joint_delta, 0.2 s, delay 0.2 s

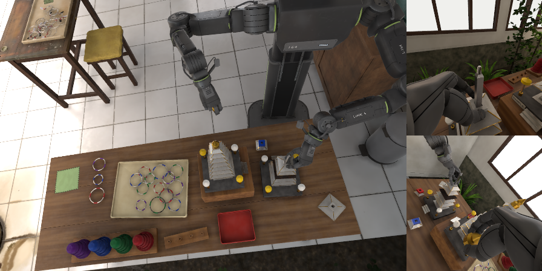R joints 126 107 -110 129 93 -71 -3, 372 -373 1173, 0 0 -100, 89 45 0, 18, tips 12 24 104, 20 54 105, 5 55 105, -9 36 47, -18 35 43. L joints 77 20 -98 96 29 -45 119, 552 -101 1042, 4 -64 -77, -100 -5 0, 11, tips 13 -23 105, 13 -56 105, 6 -36 57, -8 -34 52, -17 -33 47. Torso joints 846. Base. Camera 896 -281 2073, -41 -14 -90, -3 99 -14

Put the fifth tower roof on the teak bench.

R501501502501501498500485t501512497i498495499m500494498r500500500l501499500 L558510513537568468484489t501491497i501510497m500500496r500500498l500500498 B500500500
